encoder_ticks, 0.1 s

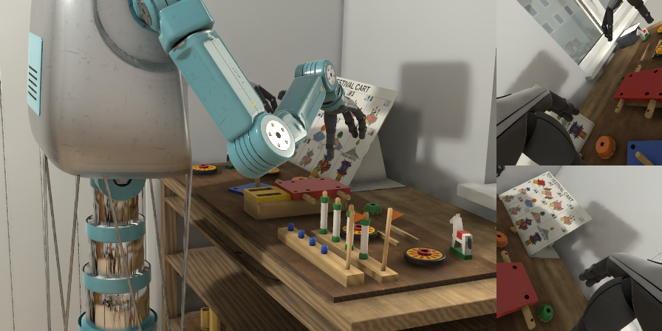R joints 28 26 -36 114 23 -64 16, 498 -92 955, 22 13 -97, 84 48 26, 96, tips 15 -12 123, 21 106 124, 4 106 125. L joints -3 38 1 128 47 -61 -7, 418 249 955, 22 -13 -97, -84 48 -26, 96, tips 15 12 123, 21 -106 124, 4 -106 125. Torso joints 371. Base. Camera -366 -1599 1307, 38 90 -23, 92 -38 2
2362,2344,1641,3344,2313,1318,2235,96,15,-12,123,21,106,124,4,106,125,2008,2478,2058,3507,2582,1356,1970,96,15,12,123,21,-106,124,4,-106,125,371,0,0,2048

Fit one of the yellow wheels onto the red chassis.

2364,2340,1652,3364,2310,1299,2232,96,15,-12,123,21,106,124,4,106,125,2003,2524,2050,3526,2587,1384,2010,96,15,12,123,21,-106,124,4,-106,125,346,0,0,2048
